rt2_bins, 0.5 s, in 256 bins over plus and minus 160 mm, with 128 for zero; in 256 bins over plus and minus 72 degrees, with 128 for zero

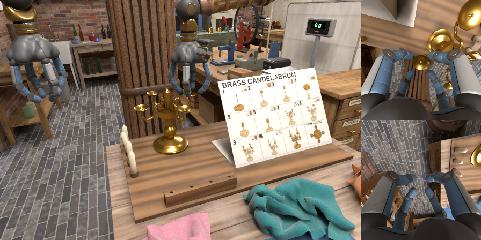R 487 -435 284, 0 0 -100, 81 58 0, 40, tips 0 -30 179, 30 0 179, 0 30 179, -30 0 179. L 473 52 226, 0 1 -100, 85 -52 0, 63, tips 0 41 179, 41 0 179, 0 -41 179, -41 0 179. Base. Camera 1278 -249 515, -86 27 -44, 32 95 -4

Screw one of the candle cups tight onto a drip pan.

0 128 128 128 128 128 128 202 128 128 128 128 128 128 128 128 128 128 128 128 126 164 150 128 128 169 173 128 128 128 128 128 128 128 128 128 128 128 128 128 128 128
